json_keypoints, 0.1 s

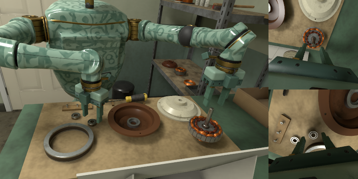R 461 -78 49, 0 0 -100, 81 59 0, 56. L 660 286 166, -1 1 -100, 21 98 1, 46. Base. Camera 997 -196 471, -77 41 -48, 42 90 9
{"right": {"points": [461.5, -77.5, 169.1, 430.4, -99.9, 49.2, 491.9, -55.3, 49.0]}, "left": {"points": [660.8, 284.6, 286.2, 667.1, 318.4, 166.5, 653.2, 253.5, 165.9]}, "base": [0.0, 0.0, 0.000]}

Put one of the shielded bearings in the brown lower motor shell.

{"right": {"points": [461.4, -78.2, 153.8, 431.1, -101.0, 33.7, 492.7, -56.4, 33.8]}, "left": {"points": [660.7, 284.7, 286.2, 667.0, 318.5, 166.5, 653.1, 253.6, 165.9]}}
